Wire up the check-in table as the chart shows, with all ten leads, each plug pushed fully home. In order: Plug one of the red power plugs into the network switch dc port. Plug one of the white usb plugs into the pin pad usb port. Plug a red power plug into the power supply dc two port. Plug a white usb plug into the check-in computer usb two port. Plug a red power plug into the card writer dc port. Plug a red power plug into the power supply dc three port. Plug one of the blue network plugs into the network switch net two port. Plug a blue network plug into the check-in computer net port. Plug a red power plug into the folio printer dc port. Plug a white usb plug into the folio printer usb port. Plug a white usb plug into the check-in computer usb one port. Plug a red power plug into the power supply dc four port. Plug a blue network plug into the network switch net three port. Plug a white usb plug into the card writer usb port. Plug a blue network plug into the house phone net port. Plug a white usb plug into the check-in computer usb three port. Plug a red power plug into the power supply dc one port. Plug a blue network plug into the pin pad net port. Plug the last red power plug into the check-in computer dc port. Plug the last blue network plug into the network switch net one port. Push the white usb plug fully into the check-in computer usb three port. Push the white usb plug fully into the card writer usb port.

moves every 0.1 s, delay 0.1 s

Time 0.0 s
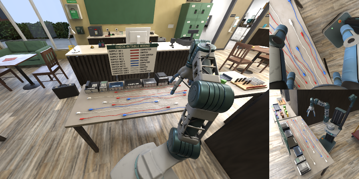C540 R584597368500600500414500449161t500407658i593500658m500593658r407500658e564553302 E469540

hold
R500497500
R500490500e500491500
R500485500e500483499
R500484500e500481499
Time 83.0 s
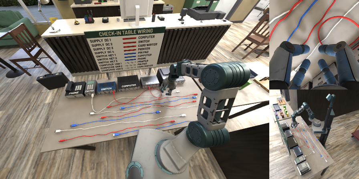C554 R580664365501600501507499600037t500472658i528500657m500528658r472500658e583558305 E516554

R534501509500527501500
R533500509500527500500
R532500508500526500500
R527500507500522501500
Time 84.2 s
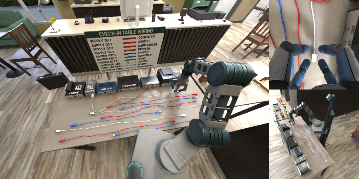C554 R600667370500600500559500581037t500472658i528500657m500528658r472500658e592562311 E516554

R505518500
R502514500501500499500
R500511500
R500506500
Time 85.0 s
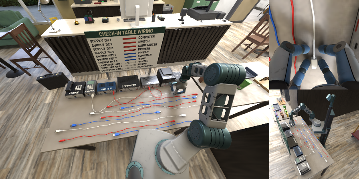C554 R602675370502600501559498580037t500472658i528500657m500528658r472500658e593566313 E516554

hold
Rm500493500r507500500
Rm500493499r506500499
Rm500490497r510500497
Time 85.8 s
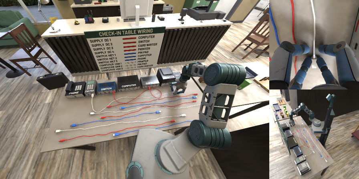C554 R602675370502600501559498580030t500472658i528500657m500521659r479500659e593566313 E516554

Rm500487494r513500494
hold
hold
R500496500
R500491500
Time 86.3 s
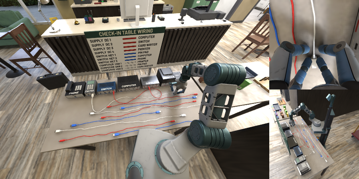C554 R602675370502600501559498580030t500472658i528500657m500521659r479500659e593565313 E516554

R499485500
R499481499500498500500
R496477498500495500500
R493473496499492500500
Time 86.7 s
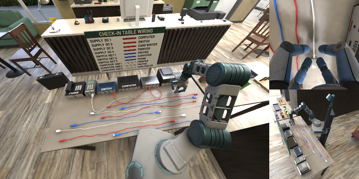C554 R600666369502600501555498583030t500472658i528500657m500521659r479500659e592562309 E516554

R490469495499489500500
R487465494500487501500
R482463492499486501500
R476463490499485501500
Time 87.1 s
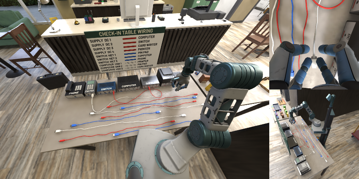C554 R595653367501600501541499591030t500472658i528500657m500521659r479500659e589556302 E516554

R464468490499483501500
R454476489499482501500
R446488488499480500500
R441497488499479500500
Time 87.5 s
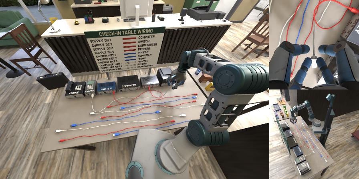C554 R577642362500600500515500599030t500472658i528500657m500521659r479500659e583552295 E516554

R439502488499479501500
R439504488499479501500
R440504488499479501500
R440504489499480501500
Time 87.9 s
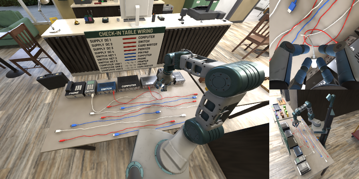C554 R548644357500600499480501598030t500472658i528500657m500521659r479500659e575551295 E516554

R440506490499480501500e478505510
R440510490499479501500
R442515491499479501500
R443520493499479501500
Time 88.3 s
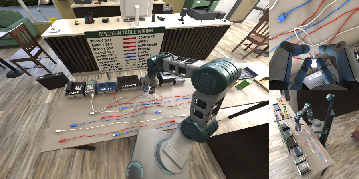C554 R523649353500600497452502588030t500472658i528500657m500521659r479500659e563553300 E516554

R446525494499479501500
R450528495499480501500
R455529497499482500500
R459528499500483500500
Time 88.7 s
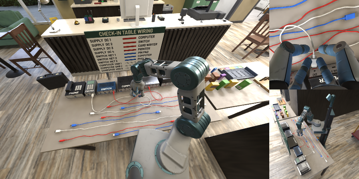C554 R504659351501600496431504572030t500472658i528500657m500521659r479500659e548558309 E516554

R468525503500485501500
R478521509500488501500
R488515517500492501500
R494511521
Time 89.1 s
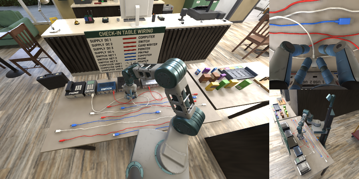C554 R494669356501600495419504558030t500472658i528500657m500521659r479500659e538565316 E516554

R498507519
R499504514
R499502507
hold
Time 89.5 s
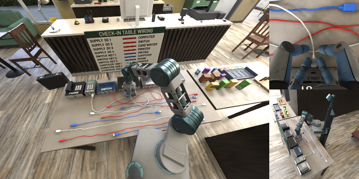C554 R493671361501600495419503558030t500472658i528500657m500521659r479500659e536568320 E516554

hold
hold
R500499503504501500500
R501499506507503501500
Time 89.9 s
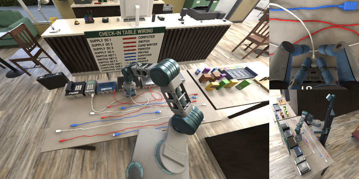C554 R493670362500600499419501559030t500472658i528500657m500521659r479500659e536568319 E516554

R501499505
R501500504
R499500504
R499500504501500500500
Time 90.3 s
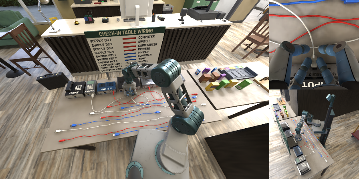C554 R493670363500600501420499560030t500472658i528500657m500521659r479500659e536567318 E516554

R499500503503500500500
R500500503505500501500e504502494
R500500502508500501500
R500501501510500501500
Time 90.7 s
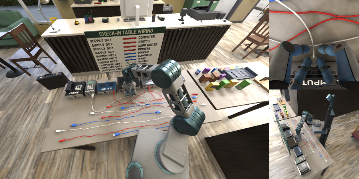C554 R493671365499599510420493560030t500472658i528500657m500520659r479500659e537568316 E516554

R500501501507500501500
hold
hold
hold
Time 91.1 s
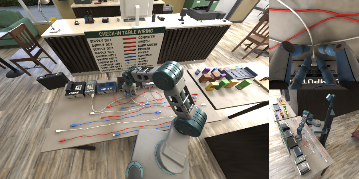C554 R493671365498599514420490559030t500472658i528500657m500520659r479500659e537567314 E516554

R499499502t500506500i494500500m500497499r503500499
R500499503t500512500i488500500
Rt500512500i488500500
R500500504t500500498i498500498m500491496r508500496
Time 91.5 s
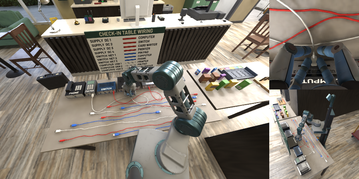C554 R493671365498599514420490559021t500482658i519500658m500521659r478500659e537567314 E516554

R499500504t500503495i491500493m500480490r519500490
R499500504t500515491i477500485m500464481r535500481
R500500504t500522489i470500481m500457474r542500475
R500500504i477500486m500457473r542500474
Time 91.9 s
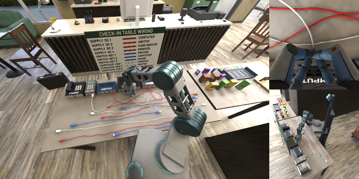C554 R493671366498599514420490560009t500491651i506500649m500519660r480500659e537567315 E516554

Ri483500488m500458471r543500472
R499500505t500511493i484500489
R499500506501500500500t500511493i485500489m500458471r542500472
R499500507503500501500t500511493i486500490m500459472r541500473
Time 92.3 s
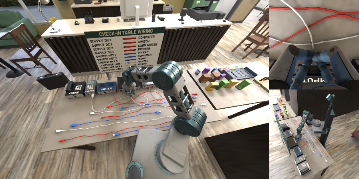C554 R492671366498599514420490559011t500490653i505500649m500519660r480500660e537567315 E516554

R499500508504500501500m500460473
R499500507503500501500t500512493
R499500507i485500490m500459473
R499500507502501501500t500510494i488500492m500462475r538500476
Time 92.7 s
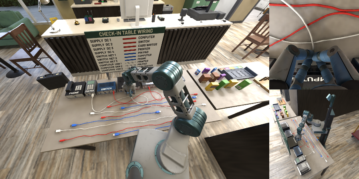C554 R492671367498599517420488559011t500489653i505500649m500519660r480500660e537567315 E516554

R500500503503501501500t500504498i496500498m500470483r530500484
R501500498t500498501i505500503m500479490r521500490
R501500498502500500500t500493503i513500506m500487495r513500495
Ri511500505
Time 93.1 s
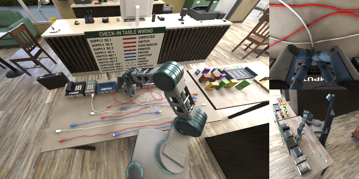C554 R493671366497598520421486559016t500485655i509500652m500520661r479500660e537566312 E516554

Rt500504498i497500498m500474487r525500487
Rt500514492i480500488m500462477r538500477
Rt500519489i473500482m500456469r544500470
Rt500513492i480500486
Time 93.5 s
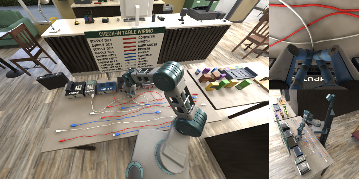C554 R493671366497598520420486559011t500489652i506500650m500519661r480500660e537566312 E516554

Rt500506496i490500493m500464478r535500478
Rt500501500i499500499m500473486r527500486
Rt500494503i507500503m500482492r518500492
Rt500492504i511500505m500487494r513500495
hold
Rt500502499i498500499m500478489r522500489
